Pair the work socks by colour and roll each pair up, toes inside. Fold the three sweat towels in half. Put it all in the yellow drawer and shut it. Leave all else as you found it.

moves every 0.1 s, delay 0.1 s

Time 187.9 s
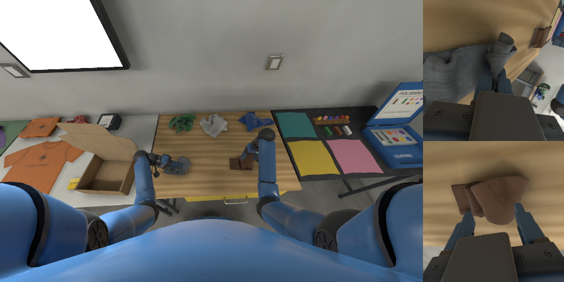C556 R559693348483598499598517506069e560649271 L457703341582557503557418497012e440650267 E500556

hold
hold
hold
hold
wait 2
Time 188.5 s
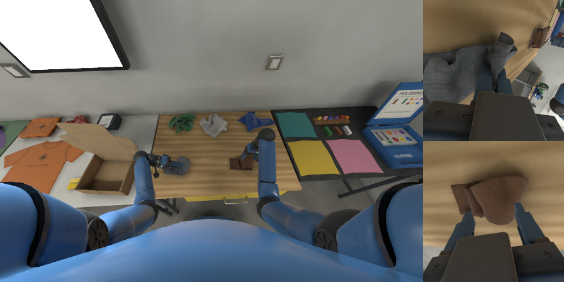C556 R559693348483598499598517506069e560649271 L457703341583556503556417497012e439650268 E500556

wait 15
L501497500500500500510
L503495499500500500517
L504495499
L502495499
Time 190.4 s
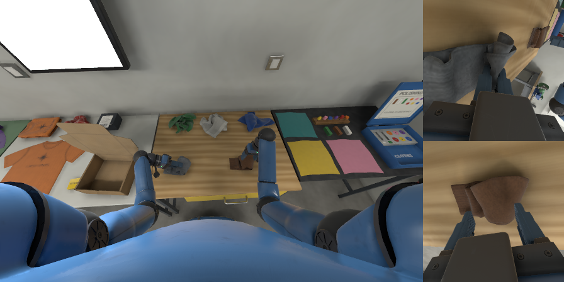C556 R559693348483598499598517506069e560649271 L458702340582557503557418497016e440650267 E500556

L493494500500499503500
L483494501501498507500
L482493501502499511500
L487491500502500515507
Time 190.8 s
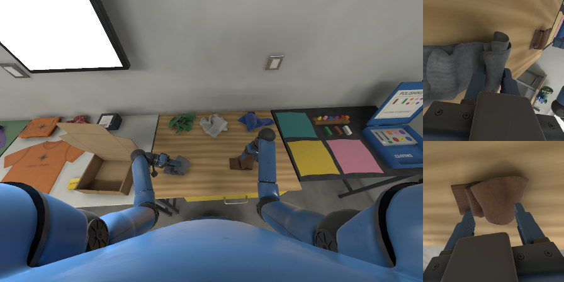C556 R559693348483598499598517506069e560649271 L452699341576564506565424497029e440651265 E500556

L495490500501500517500
L501490499500501517505
L504490500500502516500
L505491500500502516505
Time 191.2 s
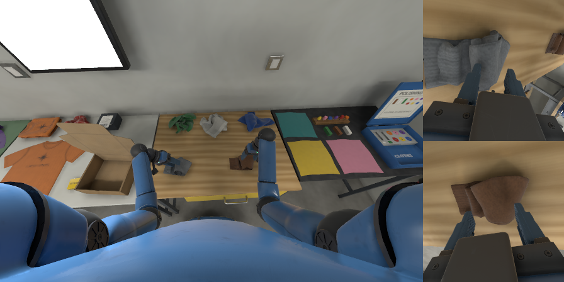C556 R559693348483598499598517506069e560649271 L451695341560580506580441496041e443652263 E500556

L505493500500502517500
L505495500500502517505
L506498499499502516500
L506501499499502516504
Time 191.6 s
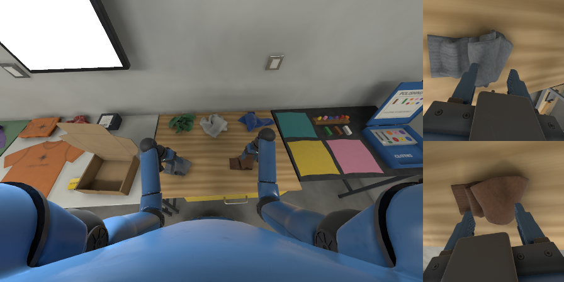C556 R559693348483598499598517506069e560649271 L454692341537593504593463493051e446652261 E500556

L505501499499502517500
L505501500500501516504
L505501500500501516500
L506501499499501517505
